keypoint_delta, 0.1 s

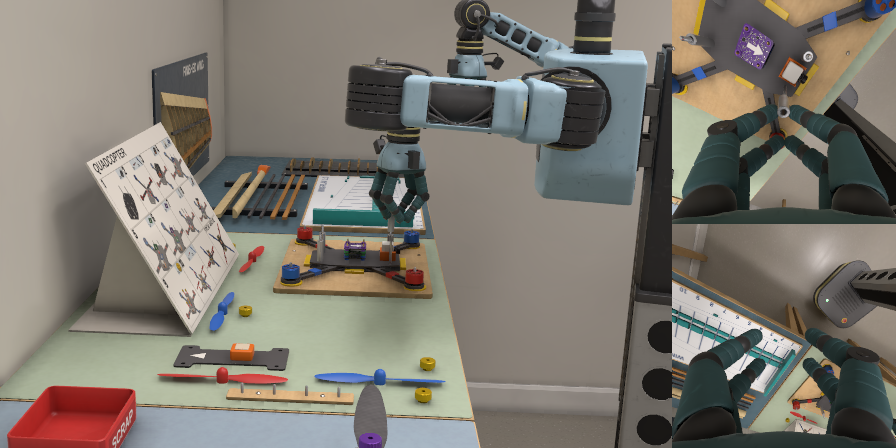R 299 255 1960, 0 100 0, 45 0 -89, 42, tips 19 -29 131, 19 29 131, -19 29 131, -19 -29 131. L 122 386 1542, -3 100 -2, 89 3 46, 7, tips 18 11 131, 19 -12 131, -19 -7 129, -19 8 129. Base. Camera 509, 1 26 97, 100 -2 0

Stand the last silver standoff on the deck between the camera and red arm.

R500500500t500499501i500500500m500500500r500500500 L499503495497499505510501511t500497498i500505498m500500500r500500500 B500500500
